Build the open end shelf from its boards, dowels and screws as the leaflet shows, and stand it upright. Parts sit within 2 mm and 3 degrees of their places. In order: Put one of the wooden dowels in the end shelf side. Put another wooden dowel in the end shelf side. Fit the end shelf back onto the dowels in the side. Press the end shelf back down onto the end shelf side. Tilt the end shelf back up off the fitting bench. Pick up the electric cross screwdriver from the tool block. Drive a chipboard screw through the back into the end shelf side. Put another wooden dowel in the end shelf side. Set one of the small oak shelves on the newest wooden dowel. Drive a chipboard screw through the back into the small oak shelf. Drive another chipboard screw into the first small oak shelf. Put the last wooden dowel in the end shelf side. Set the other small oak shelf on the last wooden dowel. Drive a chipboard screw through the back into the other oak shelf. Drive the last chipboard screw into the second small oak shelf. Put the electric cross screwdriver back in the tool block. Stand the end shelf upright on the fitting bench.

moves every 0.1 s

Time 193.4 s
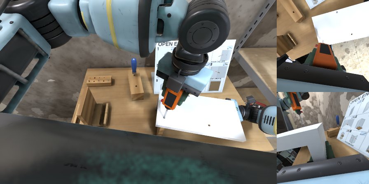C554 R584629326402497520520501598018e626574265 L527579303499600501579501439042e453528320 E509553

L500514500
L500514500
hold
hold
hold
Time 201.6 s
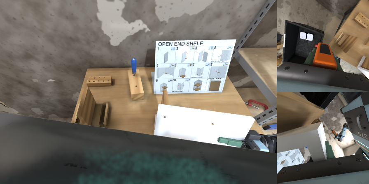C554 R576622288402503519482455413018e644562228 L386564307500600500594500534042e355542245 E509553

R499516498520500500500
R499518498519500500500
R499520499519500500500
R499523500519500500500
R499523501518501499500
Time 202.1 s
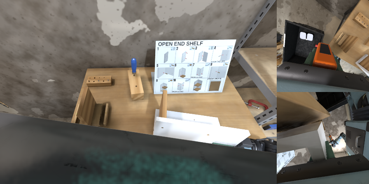C554 R576632287402501519481486403018e641570232 L386564307500600500594500534042e355542245 E509553

R499518501513501500500
R500513500507500500500
R500509500
R500506499
R499504500500501499500 L500499500
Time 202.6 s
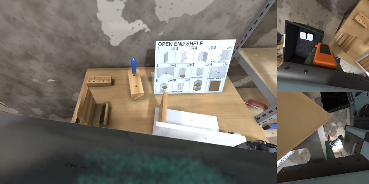C554 R576639288402498519481499402018e638576235 L386564307500600500594500534042e355542245 E509553

hold
hold
R500498500501500503500
hold
hold
hold
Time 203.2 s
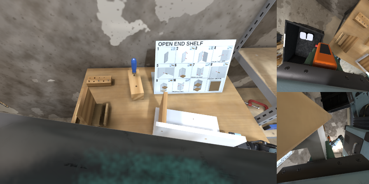C554 R576639288402498519481499402018e638576234 L386564307500600500594500534042e355542245 E509553

hold
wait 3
R500498500501500503530
R500500500500500500500
hold
hold
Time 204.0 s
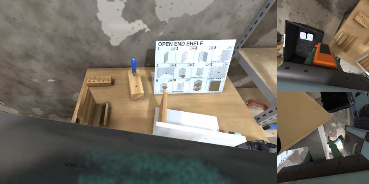C554 R576639288402499519481499402048e638576234 L386564307500600500594500534042e355542245 E509553

hold
R505499499500500499500
R512496497
R515489496499500497500
R515483497499500494500
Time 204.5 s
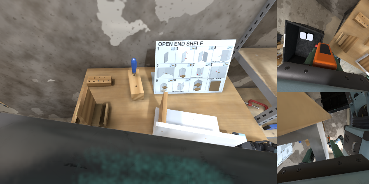C554 R580637287402501519481499402048e640573232 L386564307500600500594500534042e355542245 E509553

R514477498499500490500
R512473498498500485500
R512470498497500483500
R513469498497500482500
R514469497497500482500
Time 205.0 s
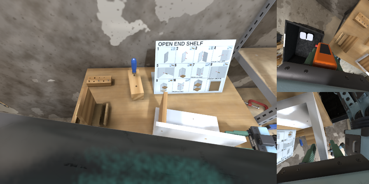C554 R587622285406528519480500402048e646554219 L386564307500600500594500534042e355542245 E509553

R516468497497500482500
R517467497496500483500
R517467496496500483500
R514467490497500486500
R509468483498500489500
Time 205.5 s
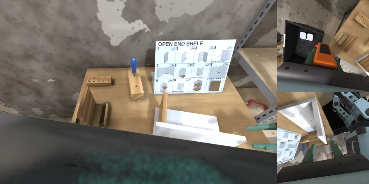C554 R595605282419557517480500402048e645541204 L386564307500600500594500534042e355542245 E509553

R504469473498499493500e491483466
R499469465
R495470460500500500500
R494470458
R494470458
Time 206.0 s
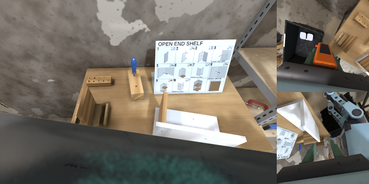C554 R594588264424562516480500402048e636530182 L386563307500600500594500534042e355542245 E509553

R494470459
R495478469e476491468
R497490486
hold
hold
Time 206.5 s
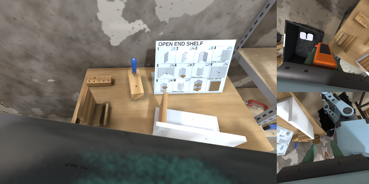C554 R592579251423562516480500402048e627525169 L386564307500600500594500534042e355542245 E509553

hold
hold
B500500501
R501500500 B500500506
B501500514
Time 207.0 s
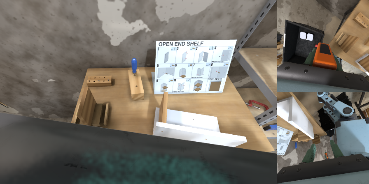C554 R592579251423562515480500402048e627525169 L386563307500600500594500534042e355542245 E509553

B502499524
B503499533
B504499542
B505498551
B505498558
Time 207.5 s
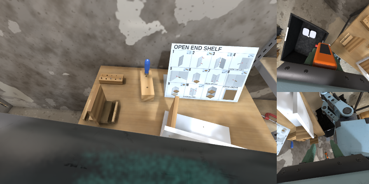C554 R592579251423562515480500402048e627525169 L386564307500600500594500534042e355542245 E509553

B506498565
B506498570
B507498575
B507498578
B507498580
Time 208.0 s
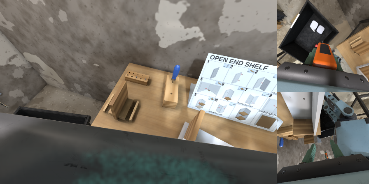C554 R592579251423562515480500402048e629525173 L386563307500600500594500534042e355542241 E509553

B507498581
B507497581
B507497580
B507498577
B507498574
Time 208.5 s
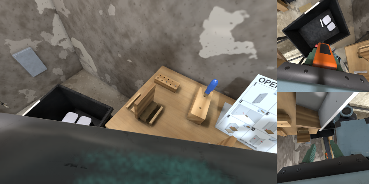C554 R592579251423562515480500402048e627525169 L386563307500600500594500534042e355542245 E509553

B507498569
B506498563
B505499556
B504499549
B503499541
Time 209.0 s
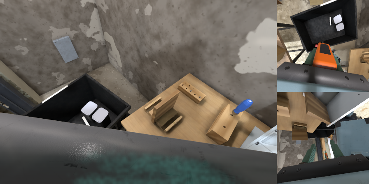C554 R592579251423562515480500402048e627525169 L386563307500600500594500534042e355542245 E509553

B503499532
B502499522
B501499513
hold
hold
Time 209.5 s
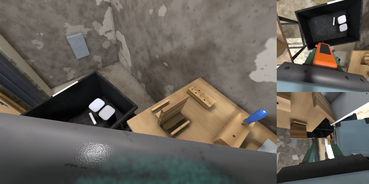C554 R592579251423562515480500402048e627525169 L386563307500600500594500534042e355542245 E509553

hold
hold
hold
R498510520500499494474
R496521540500497488500
